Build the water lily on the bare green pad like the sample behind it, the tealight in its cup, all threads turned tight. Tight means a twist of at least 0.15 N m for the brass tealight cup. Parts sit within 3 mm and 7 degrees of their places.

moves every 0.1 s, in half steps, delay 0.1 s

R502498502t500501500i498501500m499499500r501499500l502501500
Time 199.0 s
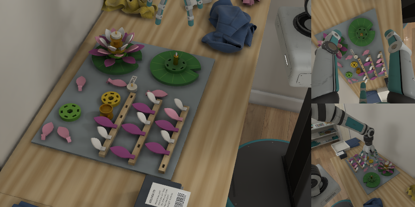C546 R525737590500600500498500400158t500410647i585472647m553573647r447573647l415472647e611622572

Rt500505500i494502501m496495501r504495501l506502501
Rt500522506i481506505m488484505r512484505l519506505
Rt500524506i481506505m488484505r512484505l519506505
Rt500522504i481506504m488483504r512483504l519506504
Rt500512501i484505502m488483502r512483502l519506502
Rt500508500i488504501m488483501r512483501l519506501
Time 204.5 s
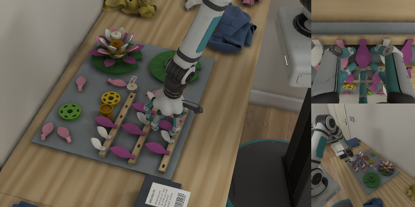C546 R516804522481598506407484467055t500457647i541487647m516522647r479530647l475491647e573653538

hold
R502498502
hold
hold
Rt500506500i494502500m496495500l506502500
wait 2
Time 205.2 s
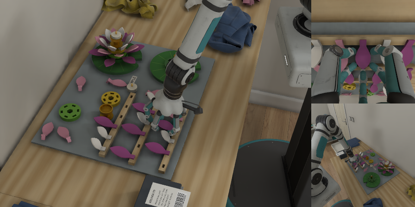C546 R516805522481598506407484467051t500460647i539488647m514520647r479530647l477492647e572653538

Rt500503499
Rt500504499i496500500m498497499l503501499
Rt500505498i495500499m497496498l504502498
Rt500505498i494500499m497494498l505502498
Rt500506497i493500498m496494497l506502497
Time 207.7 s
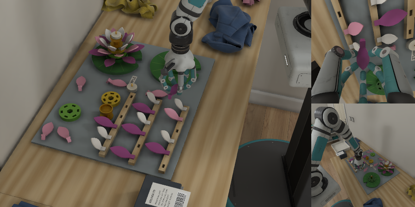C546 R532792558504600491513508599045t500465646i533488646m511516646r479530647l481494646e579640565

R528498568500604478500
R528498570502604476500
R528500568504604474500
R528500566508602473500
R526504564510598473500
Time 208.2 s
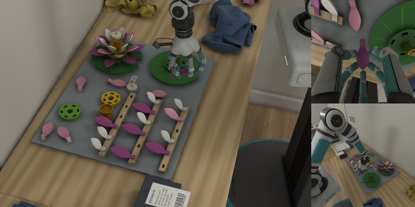C546 R539792575514598484586496551045t500465646i533488646m511516646r479530647l481494646e579641575

R526508560510588473500
R520512544508566479500
R513512527507542487500
R507508511503518494500
R502502502502504498500
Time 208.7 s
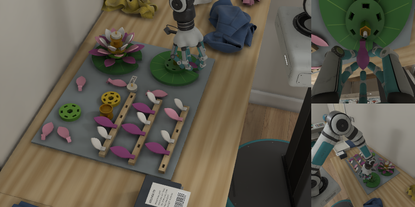C546 R544795587521596480597476490045t500465646i533488646m511516646r479530647l481494646e577645585

R500498500
hold
R502498500500500502500
R502502500502502504500
R504508500504504504500
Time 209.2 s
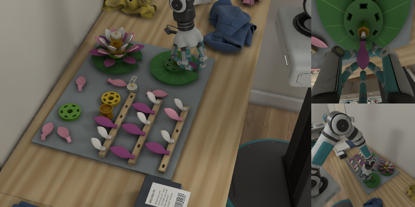C546 R544795586520596481597477489045t500465646i533488646m511516646r479530647l481494646e577645585

R506510497
R506510497502500502500
R504506498
R504504500
hold
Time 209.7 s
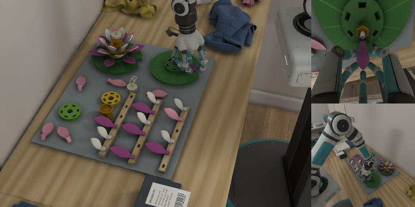C546 R545798586519597483597479487045t500465646i533488646m511516646r479530647l481494646e576645584

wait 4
R502500500
hold
hold
R502498500
hold
hold
R500502500
R500508500
R502508500
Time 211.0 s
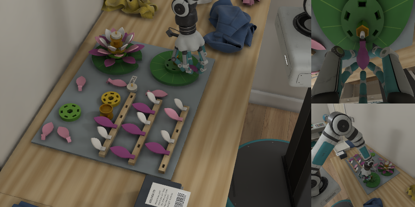C546 R545798586519597482597479487044t500465646i532489646m511516646r479530647l481495646e575646584

R502506502
R500506502
R500506502
hold
hold
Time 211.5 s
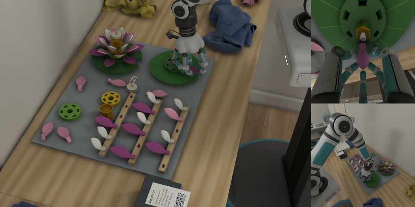C546 R545800585519597483597479487044t500466645i531489646m510516646r479530647l480495647e574647585

hold
Rt500490500i510497499m505507499l493498500
Rt500484499i509497498l492497499
Rt500481499l492497499
Rt500496500i507498500m503504501l496498500
Rt500505501i503499502m501500501l500499501
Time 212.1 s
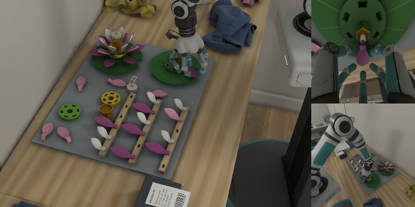C546 R545800586519597483597479487060t500449644i540487644m515523645r479530647l472493646e574647585

Rt500508502i501500502l502499501
Rm500498501
Rl502500500
hold
hold
R500486502
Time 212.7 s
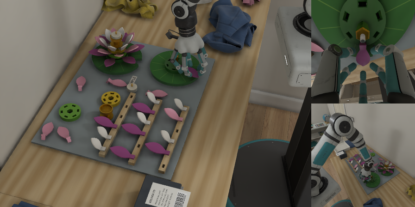C546 R545800586519597483597479487055t500457646i541486646m515521647r479530647l475492646e574647585

R495470507
R485452515505496508500
R478444524511492515500
R469454533520488524500
R463472538523486528500
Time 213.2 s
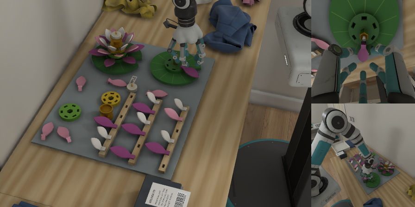C546 R539789591509599492599491491054t500457646i541486646m515521647r479530647l475492646e583639582

R472486527516490519500
R487496513509496509500
hold
hold
hold
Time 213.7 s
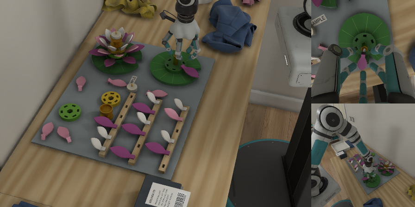C546 R535788595499600500600501496054t500457646i541486646m515521647r479530647l475492646e585637581

R502498500t500506500i494502500m495493500r491512501l508502500
Rr489516502
Rm495493500r489516502l508502500
Rm495493500r488516500l508503500
Rm495493499r489515499l508503499
Rm495493499r491512499l508503499
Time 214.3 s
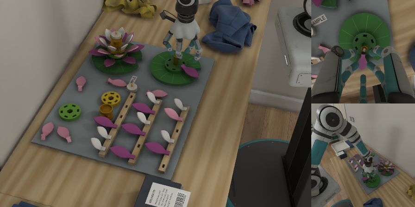C546 R535788595499600500600501495060t500463646i535488646m509513647r465549649l484495647e585637581

Rr494508500l507502500
Rm498497500r496506500
Ri500500501r496505500
Rr496505500
Rr496505500
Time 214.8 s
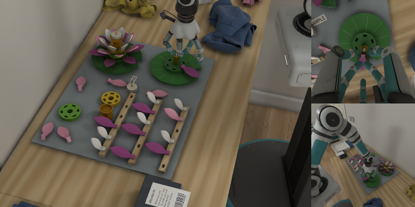C546 R535788595499600500600501495065t500463646i536488647m505507647r455562648l492497647e585637581

Rr496505500
Rr496505500
Rr496505499
Rr496505499
hold
hold
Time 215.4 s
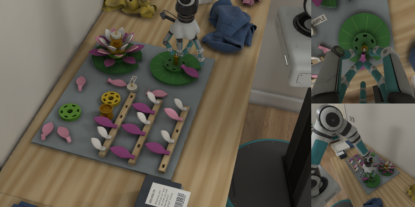C546 R535788595499600500600501495073t500463646i535488647m505507647r448571647l492498647e585637581

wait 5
R502518500
R504538500
R502544500
R502542500
R504532500
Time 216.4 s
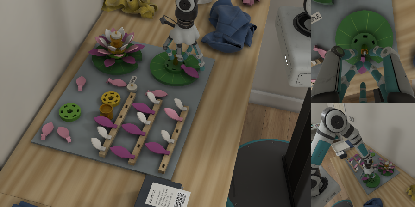C546 R535796595500600500600500495074t500463646i535488647m505507647r447573647l492497647e578643583

R502520502
R502512502
R500510502
R498506502l500500499
R500504502
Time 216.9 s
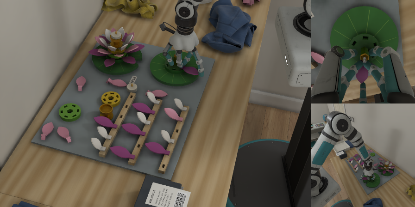C546 R535801595500600500600500495074t500463646i535488647m505507647r447573647l492497647e576645584

R502504502
hold
hold
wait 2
R502488500m500500501
R502472500
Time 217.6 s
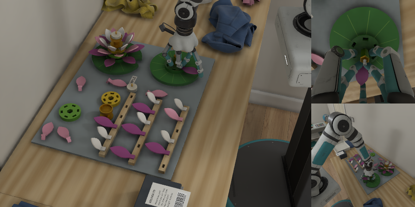C546 R535802595499600500600501495074t500463646i535488647m505507646r447573647l492497646e575646584

R502448500m500499500
R502430500
R500436500500498500500m500500499
R500454496500494500500
R496476476500476500500
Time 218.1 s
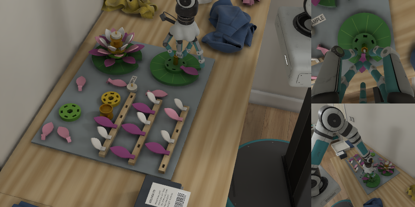C546 R535788595499600500600501496074t500463646i535488647m505506647r447573647l492497646e584637581

R490492455500452502500
R483498429502426504500
R479498407504406504500
R479498398504396504500
R479500398504394504500
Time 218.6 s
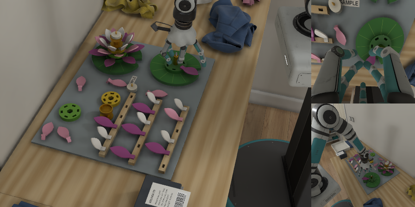C546 R530785577497600502582502557074t500463646i535488647m505507646r447573647l492497646e585635570

R477500398504394504500
R477498398506394503500
R477498398508394503500
R477498398508394503500
R477498398510394503500
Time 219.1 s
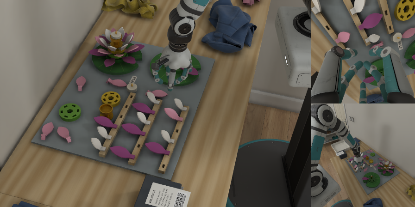C546 R523785548492600503495496600074t500463646i535488647m505507646r447573647l492497646e583638555

R477498398510394503500
R477498398512394501500
R477500398514394501500
R479506398514394501500
R477514400516396501500
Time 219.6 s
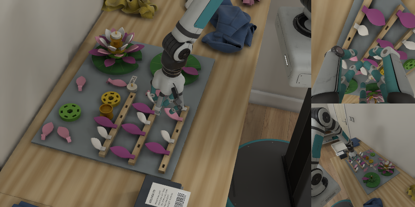C546 R516786519487599505413486547074t500463646i535488647m505507646r447573647l492497646e581644540

R479534405516402501500
R480550415514412501500
R487546441510436501500
R493530468506464501500
R499514488502484500500
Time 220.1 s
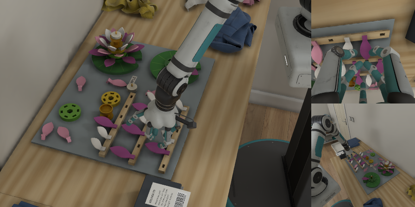C546 R510795498483598507405485474074t500463646i535488647m505507646r447573647l492497646e576655529

hold
hold
hold
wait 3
R502496504
hold
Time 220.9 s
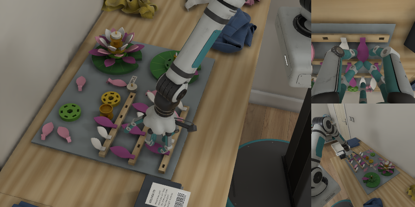C546 R510798496482598506407485467074t500463646i535488647m505507646r447573647l492497646e576657527

hold
hold
Rt500494500i505499500m505507501r502498500l492498501
Rr512484506
Rm505507501r512484506l492497501
Rm505507500r512484504l492497500
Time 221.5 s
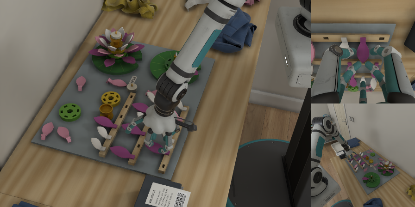C546 R510797497482598506407485467074t500458646i540487647m509513647r455562651l486496647e576656527

Rm505507500r512483503l492497500
Rm505507499r510486501l492498499
Rm504505500r509488500l493498500
Rr506492499
Rr505494498
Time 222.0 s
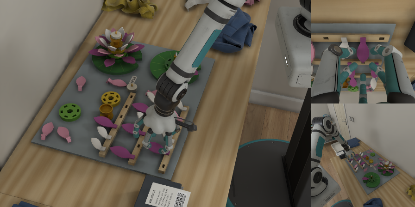C546 R510797497482598506407485467065t500457646i540487647m515521647r469542653l476492646e576656527

Rr504494498
Rr504495498
Rr504495498
Rr503496497
Rr503495497
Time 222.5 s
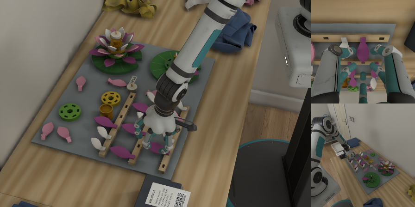C546 R510797497482598506407485467058t500457646i540487647m516521647r475534650l475492647e576656527

Rr503495497
hold
hold
hold
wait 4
R500510502500500504500
